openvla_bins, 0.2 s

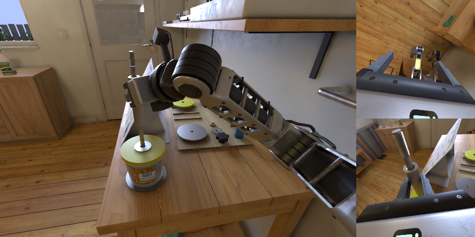R -101 -56 410, -61 5 79, 73 -33 59, 26. L -305 132 174, 0 88 48, 92 -19 35, 110. Base. Camera 419, 0 -88 -48

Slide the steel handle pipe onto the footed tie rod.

128 155 143 128 128 128 1 128 128 128 128 128 128 255 128 128 128
